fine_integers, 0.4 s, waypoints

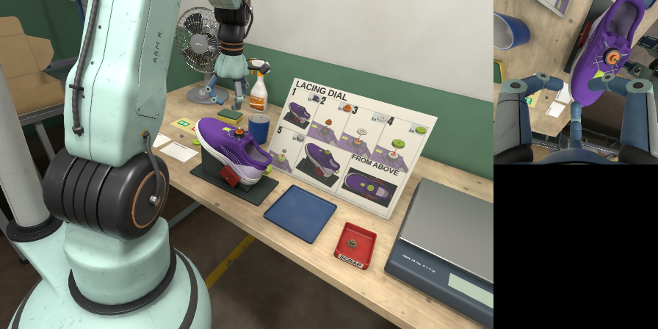R 450 164 221, 0 -1 -100, -100 1 0, 41, tips 0 -28 132, 24 14 132, -24 14 132. Base. Camera -149 -314 572, 67 45 -59, 60 -80 6
44989,16436,22071,22019,-22344,60,4055,0,-2849,13241,2414,1423,13234,-2441,1435,13215,0,0,0

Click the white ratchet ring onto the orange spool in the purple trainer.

51547,26817,20863,23469,-20905,118,4068,0,-2866,13204,2466,1419,13250,-2451,1415,13214,-8,-4,0
